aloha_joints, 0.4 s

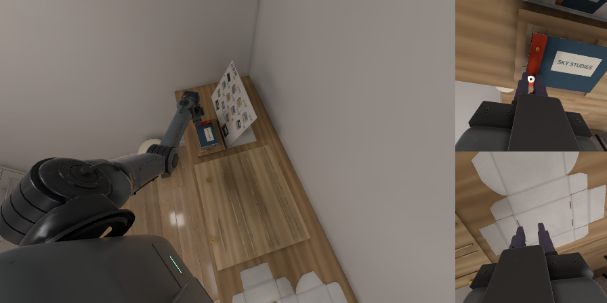R joints -54 4 8 134 15 -78 17, 139 -358 160, 3 -20 -98, -55 -82 15, 30. L joints 22 17 35 54 -2 -81 -63, 458 577 93, 0 0 -100, -45 -89 0, 14. Torso joints 652. Base. Head 47 66. Camera 201 43 942, 28 30 -91, 73 -68 0
[0.377, 0.292, 0.613, 0.946, -0.042, -1.421, -1.094, 0.15, -0.940, 0.061, 0.139, 2.337, 0.259, -1.358, 0.295, 0.31, 0.652, 0.000, 0.000, 0.000, 0.819, 1.152]

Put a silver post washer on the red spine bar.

[0.379, 0.293, 0.612, 0.934, -0.042, -1.411, -1.094, 0.26, -0.940, 0.062, 0.139, 2.337, 0.260, -1.358, 0.295, 0.31, 0.652, 0.000, 0.000, 0.000, 0.818, 1.152]
